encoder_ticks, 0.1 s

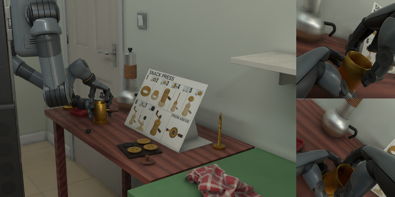R joints 4 15 -75 109 -26 -78 62, 322 92 94, 1 -2 -100, 96 29 0, 57, tips 16 8 124, 27 82 125, 6 82 125, -14 43 57. L joints -38 29 -35 111 35 6 41, 321 96 42, 30 -83 -47, -94 -34 -1, 90, tips 17 6 124, 28 -100 125, 6 -100 125, -13 -41 66. Torso joints 777. Base. Camera -4 -1684 616, 29 92 -27, 95 -30 0
2092,2221,1191,3286,1755,1166,2759,57,16,8,124,27,82,125,6,82,125,-14,43,57,1618,2380,1651,3308,2442,2113,2512,90,17,6,124,28,-100,125,6,-100,125,-13,-41,66,777,0,0,2048

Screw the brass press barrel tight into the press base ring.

2092,2221,1191,3286,1755,1166,2759,78,17,-2,124,28,95,125,6,95,125,-14,42,62,1617,2380,1651,3308,2442,2114,2512,90,17,6,124,29,-100,125,6,-100,125,-13,-41,67,777,0,0,2048
